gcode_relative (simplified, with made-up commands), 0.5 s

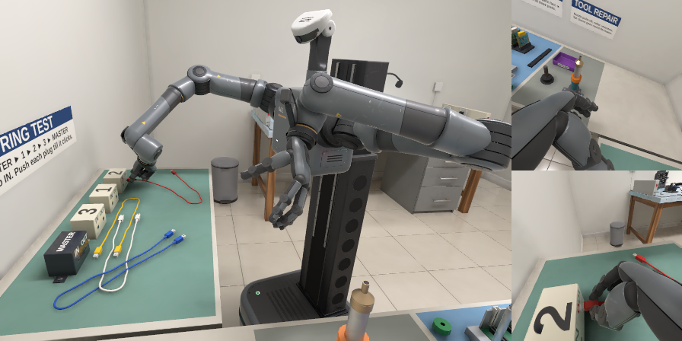R 619 -313 33, 58 -25 -78, -58 -79 -18, 0, tips 14 39 122, 25 59 125, 6 44 70, -13 40 62. L 391 374 251, 78 -12 -62, 18 -90 40, 96, tips 17 13 122, 29 -106 123, 6 -107 125, -18 -107 121. Base. Camera 614 849 506, -37 -85 -36, -92 38 5

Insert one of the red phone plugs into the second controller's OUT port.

T1 G91 G1 X-12.7 Y0.0 Z0.5 A-2.2 B0.7 C2.6 S0.1
T1 M100 (thumb) 1.9 8.3 -6.0
T1 M100 (index) -0.5 -6.9 -6.6
T1 M100 (middle) 0.0 0.1 -5.5
T1 M100 (ring) -0.1 1.0 -3.9
M100 (base) 0.4 0.0 0.1
